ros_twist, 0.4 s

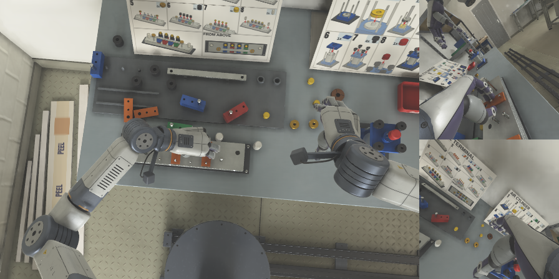R 497 -162 264, 0 0 -100, 100 1 0, 96, tips 15 -12 123, 21 106 124, 4 106 125, -13 107 122, -28 104 102. L 447 96 55, 0 -31 -95, -5 95 -31, 17, tips 16 -32 124, 24 -62 125, 6 -65 125, -10 -42 58, -22 -41 53. Camera 325 86 1078, 16 0 -99, 9 -100 1

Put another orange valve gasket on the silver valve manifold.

right_twist: {linear: {x: 0.000, y: 0.000, z: 0.000}, angular: {x: 0.00, y: 0.00, z: 0.00}}
right_gripper: {position: 0.096}
right_thumb: {thumb_x: 0.000, thumb_y: 0.000, thumb_z: 0.000}
right_index: {index_x: 0.000, index_y: 0.000, index_z: 0.000}
right_middle: {middle_x: 0.000, middle_y: 0.000, middle_z: 0.000}
right_ring: {ring_x: 0.000, ring_y: 0.000, ring_z: 0.000}
right_little: {little_x: 0.000, little_y: 0.000, little_z: 0.000}
left_twist: {linear: {x: -0.001, y: 0.002, z: 0.003}, angular: {x: 0.00, y: 0.00, z: 0.00}}
left_gripper: {position: 0.022}
left_thumb: {thumb_x: -0.003, thumb_y: 0.020, thumb_z: 0.004}
left_index: {index_x: 0.002, index_y: -0.018, index_z: 0.003}
left_middle: {middle_x: 0.002, middle_y: -0.017, middle_z: 0.005}
left_ring: {ring_x: 0.000, ring_y: 0.000, ring_z: 0.000}
left_little: {little_x: 0.000, little_y: 0.000, little_z: 0.000}
